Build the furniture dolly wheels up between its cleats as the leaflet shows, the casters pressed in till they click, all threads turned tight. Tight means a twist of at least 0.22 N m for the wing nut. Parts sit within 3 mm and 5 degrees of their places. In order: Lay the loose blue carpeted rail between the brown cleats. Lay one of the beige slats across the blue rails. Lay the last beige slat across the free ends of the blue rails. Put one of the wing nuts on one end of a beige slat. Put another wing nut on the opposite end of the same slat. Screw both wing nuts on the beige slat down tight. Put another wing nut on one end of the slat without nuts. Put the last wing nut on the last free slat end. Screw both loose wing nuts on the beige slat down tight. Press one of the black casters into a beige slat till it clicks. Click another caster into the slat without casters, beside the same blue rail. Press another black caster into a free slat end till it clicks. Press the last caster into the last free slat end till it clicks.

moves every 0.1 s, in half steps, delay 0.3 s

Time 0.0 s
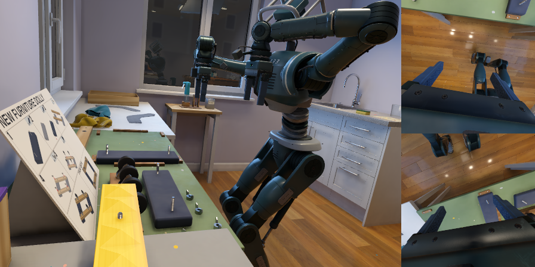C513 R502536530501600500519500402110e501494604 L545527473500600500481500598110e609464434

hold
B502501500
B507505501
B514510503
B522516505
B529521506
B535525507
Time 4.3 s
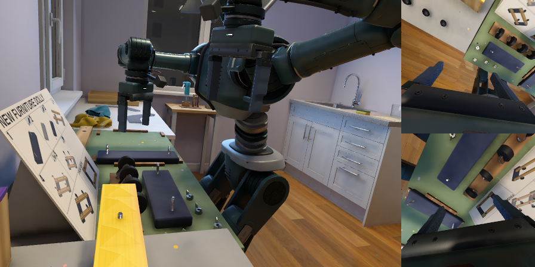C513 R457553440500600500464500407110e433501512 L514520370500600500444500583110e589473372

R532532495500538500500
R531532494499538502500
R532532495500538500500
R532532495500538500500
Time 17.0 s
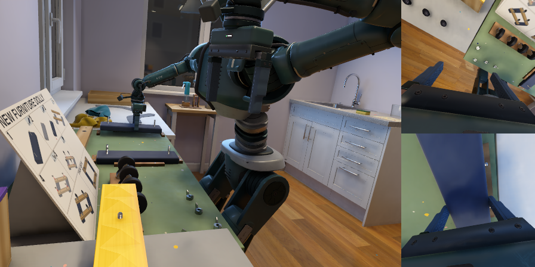C513 R424588589498600500469499595089e489499611 L514520370500600500444500583110e589473372

R501512498499498502500
R498514499
R497510498
R503506499
R510504503
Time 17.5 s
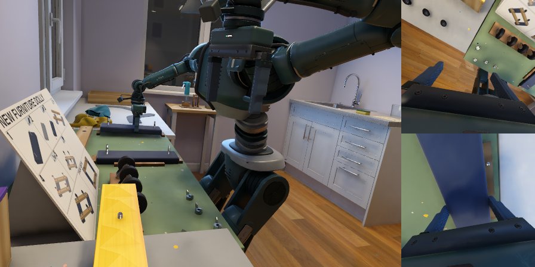C513 R424590589498600500468500595089e489500611 L514520370500600500444500583110e589473372

R505504503
R497506501
R496508503
R496506503
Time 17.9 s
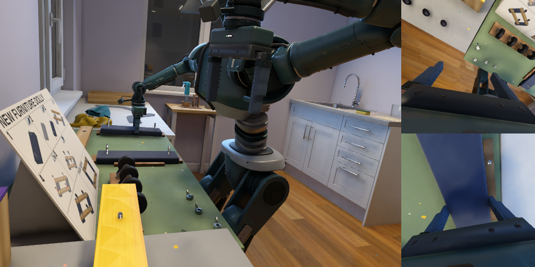C513 R425592589497600499468500595089e488500611 L514520370500600500444500583110e589473372

hold
hold
hold
R500502500499498502516
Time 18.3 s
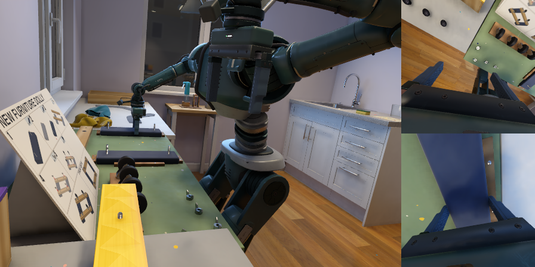C513 R424593590499600500469499595089e487500610 L514520370500600500444500583110e589473372

hold
hold
R500500500
hold
hold
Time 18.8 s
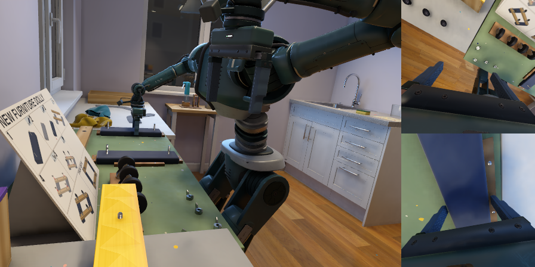C513 R424594590498600500468499595104e486500610 L514520370500600500444500583110e589473372

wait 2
R500476500
R499450497
R492428489500492500500
R485420478500484500468
R474440465500474500500
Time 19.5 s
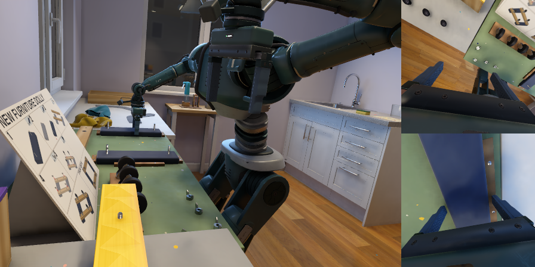C513 R424592590498600500468500595105e488500611 L514520370500600500444500583110e589473372

R465468456500466500500
R461488451501462498500
R462494449501462498500
R464496450500462500500
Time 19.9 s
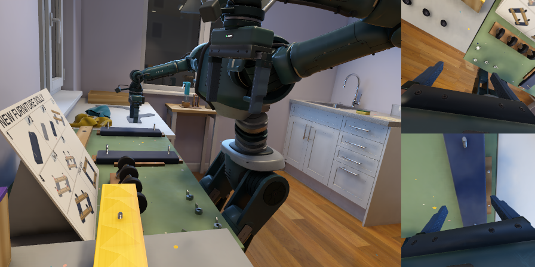C513 R421577585498600500457499590096e489499611 L515520370500600500444500583110e589473372

R463496452500462500500
R462496449502464501500
R462496449502464501500
R464496450500462500500
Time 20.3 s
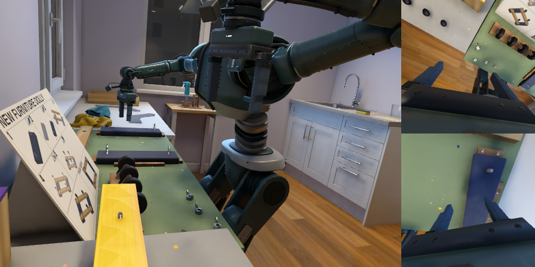C513 R413575574499600499433500575073e479502608 L514520370500600500444500583110e589473372

R463496452500462500500e451504473
R463496452500464500500e451504468
R462494449500464500500
R464496450501462498500
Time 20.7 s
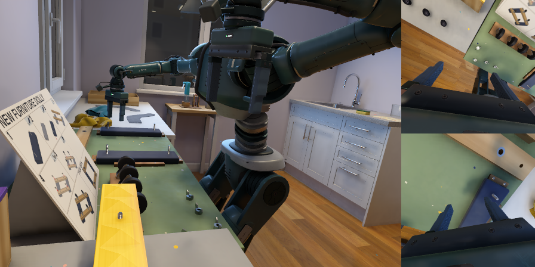C513 R405574563499600500415499553073e468505603 L514520370500600500444500583110e589473372

R463496452502462501500
R464496450502464501500
R464496450500464500500
R464496450500462500500
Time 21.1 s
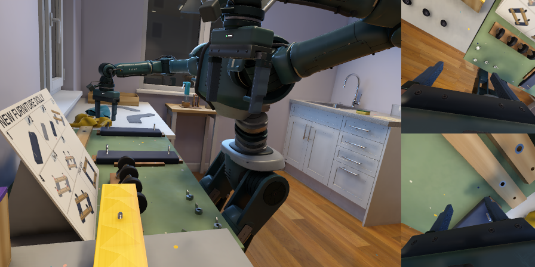C513 R396573552500600500404500527073e458507595 L514520370500600500444500583110e589473372

R463498452500464500500
R463506452500464500500
R466520454500466500500
R476544466500474500500
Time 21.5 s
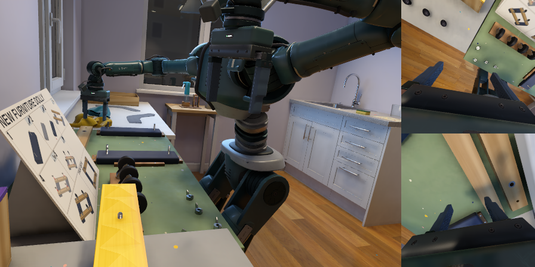C513 R388572542500600500400500499073e449508586 L514520370500600500444500583110e589473372

R484562480500484500500
R493556492
R497540496
R500520500
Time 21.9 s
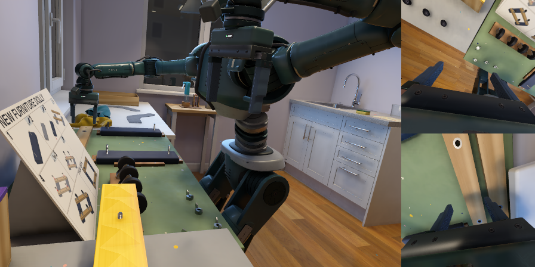C513 R381577532500600500403500475073e441511576 L514520370500600500444500583110e589473372

R500508500
hold
hold
hold
